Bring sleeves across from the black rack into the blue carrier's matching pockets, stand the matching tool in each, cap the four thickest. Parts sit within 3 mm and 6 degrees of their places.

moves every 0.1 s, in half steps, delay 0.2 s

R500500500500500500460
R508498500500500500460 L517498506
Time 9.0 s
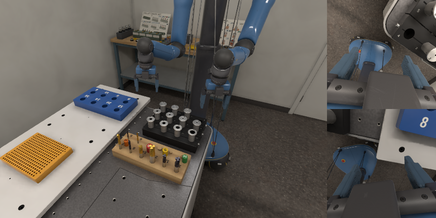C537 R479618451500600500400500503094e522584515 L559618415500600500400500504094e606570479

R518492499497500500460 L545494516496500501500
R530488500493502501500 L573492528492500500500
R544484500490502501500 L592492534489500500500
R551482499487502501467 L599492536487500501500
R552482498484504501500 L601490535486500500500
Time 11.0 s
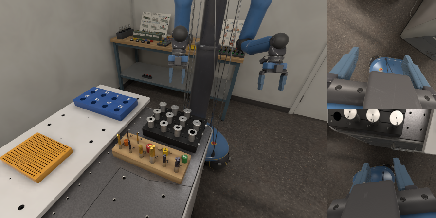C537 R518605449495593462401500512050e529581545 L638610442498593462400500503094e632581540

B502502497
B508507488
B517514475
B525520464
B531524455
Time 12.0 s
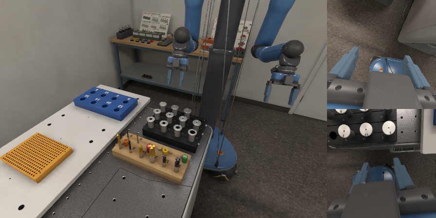C537 R515605442487593464405500533050e544581534 L630611409491593464403500524094e645581510

B531524454
B525520463
B517515474
B509508486
hold
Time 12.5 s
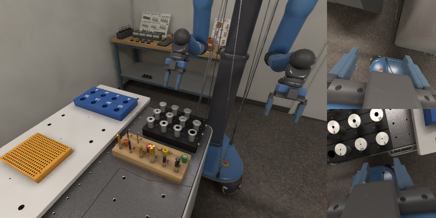C537 R510605436482593467413500549050e557581522 L619611384485593466409500541094e651581479

hold
hold
hold
hold
L502502496
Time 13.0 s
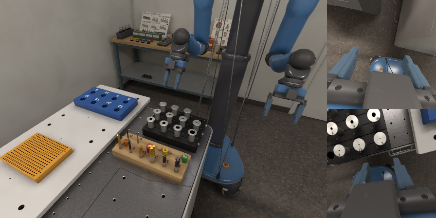C537 R510605438481593467413500550050e558581520 L617610384484593466409500542094e651581475

hold
hold
hold
R499500502
E507498
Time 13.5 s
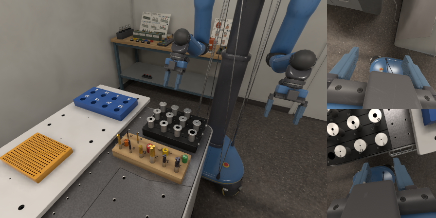C537 R510605437481593467413500550050e558581520 L618610383484593466409500542094e651581475

E525493
E542488
E545487
hold
hold
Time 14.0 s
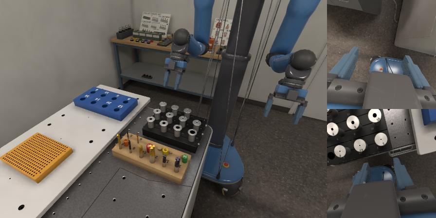C537 R510605437481593467413500550050e558581520 L618610383484593466409500542094e651581475

hold
hold
hold
hold
hold
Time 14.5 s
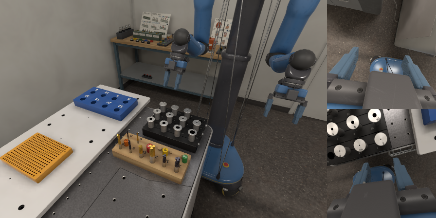C537 R510605437481593467413500550050e558581520 L617610383484593466409500542094e651581475

R509498472
R518498442500498500500
R525500418500496500500
R529502406500494500500
R531502400500492500500
R532504401501492498500
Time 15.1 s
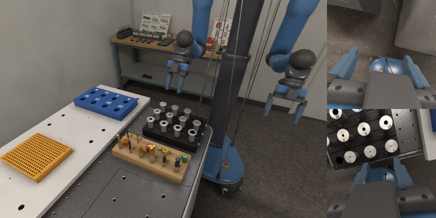C537 R513605426481593467413500549050e552583513 L618610384484593466409500542094e651581475

R532516405499492497500
R528530414498492499500
R518540442
R510542468
R504528488
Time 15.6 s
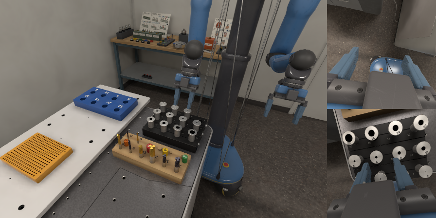C537 R522609399484593467409500542050e545584492 L618610383484593466409500542094e651581475

hold
hold
R499500502
R499502502
R497506501
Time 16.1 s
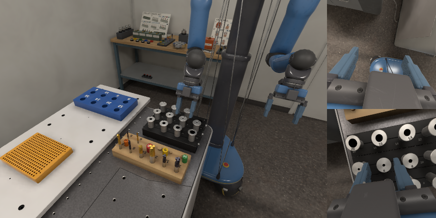C537 R523615395484593466409500542050e545584490 L617610383484593466409500542094e651581475

R494514501
R494526501
R497534501
R500532500
R500522500
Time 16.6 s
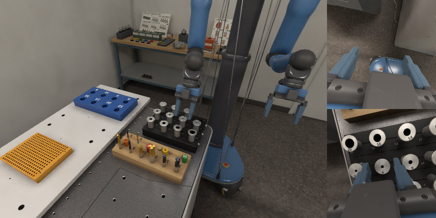C537 R522619395484593466409500542050e545584491 L618610383484593466409500542094e651581475

R500510500
hold
hold
R500500500500498500460
R500500500500498500460
R500500500500500500460
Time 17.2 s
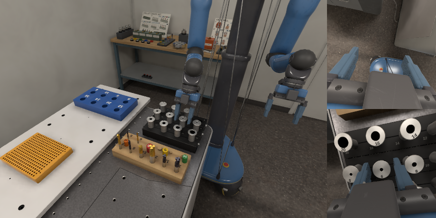C537 R522624395484593466409500542050e545584492 L618610383484593466409500542094e651581475

R500500500500500500460
R502500501500500500490
R502500501500500500490
R500500500500500500490
hold
hold
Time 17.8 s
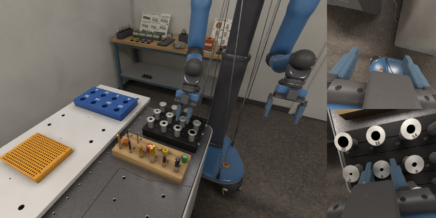C537 R522624395484593466409500541035e545584493 L618610383484593466409500542094e651581475

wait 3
R500458500
R496416502500502500500
R483404507500506500500
R466414518500510500500
R442444528500512500500
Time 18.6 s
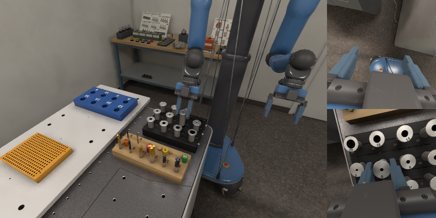C537 R521613396484593466409500542035e545584491 L617610383484593466409500542094e651581475

R418476538500516500500
R405494546500518500500
R401498548499518502500
R401498548499520502500
R404496548501522503500
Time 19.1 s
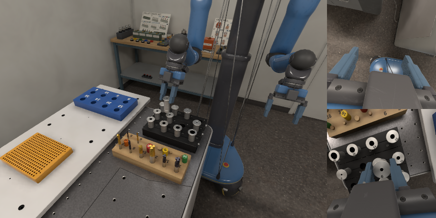C537 R501603405481593469416501554035e542583489 L617610383484593466409500542094e651581475

R404496548502522501500
R402498547500522500500
R402498547499524502500
R401496548501524503500
R401496548502524501500
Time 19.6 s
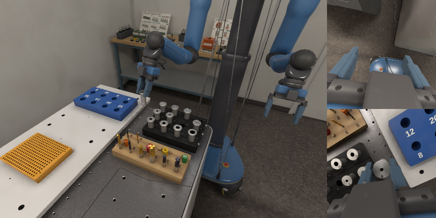C537 R474603418475593473429501570035e537583489 L618610383484593466409500542094e651581475

R401496548500524500500
R402496547499522502500
R402496547501522503500
R402496547502522501500
R402496547500520500500
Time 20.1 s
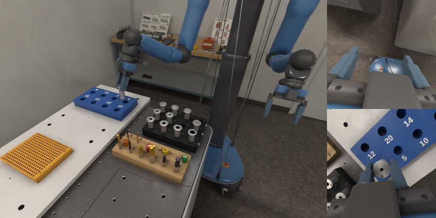C537 R447603431469593479446501584035e527581486 L617610383484593466409500542094e651581475

R402496547499518502500
R404498548501518503500
R404498548501516503500
R408500546500512500500
R423506537500508500500
